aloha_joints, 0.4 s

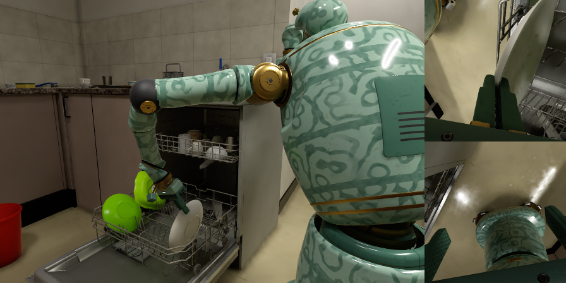R joints 151 13 -88 103 -94 112 -126, 475 3 726, 0 0 -100, 0 -100 0, 110. L joints 16 89 -42 95 143 -50 111, 370 446 300, -2 -52 -86, 79 52 -33, 3. Torso joints 31. Camera -500 536 743, 95 -21 -21, -21 -98 0
[0.285, 1.550, -0.740, 1.657, 2.501, -0.864, 1.945, 0.03, 2.630, 0.229, -1.536, 1.793, -1.644, 1.958, -2.200, 1.00, 0.031]

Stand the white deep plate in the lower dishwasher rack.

[0.309, 1.413, -0.737, 1.552, 2.355, -0.834, 1.946, 0.00, 2.629, 0.230, -1.537, 1.794, -1.644, 1.957, -2.199, 1.00, 0.031]
